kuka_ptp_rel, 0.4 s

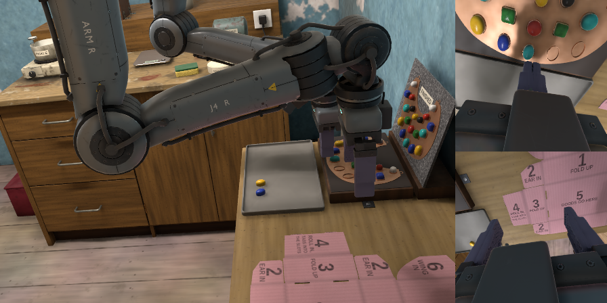R joints -10 4 -15 115 5 -104 10, 359 -173 201, 0 0 -100, 0 -100 0, 94. L joints -10 4 -20 94 0 -83 23, 341 135 66, 0 0 -100, 6 -100 0, 0. Torso joints 726. Base. Camera 247 -813 609, -13 87 -48, 99 7 -13

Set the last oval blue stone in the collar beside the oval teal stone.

R: PTP_REL {A1 0.07, A2 -0.02, A3 0.03, A4 -0.09, A5 0.00, A6 0.04, A7 -0.03}
L: PTP_REL {A1 -6.63, A2 5.56, A3 -12.36, A4 6.65, A5 10.38, A6 1.78, A7 11.89}
L: GRIP(25.0)
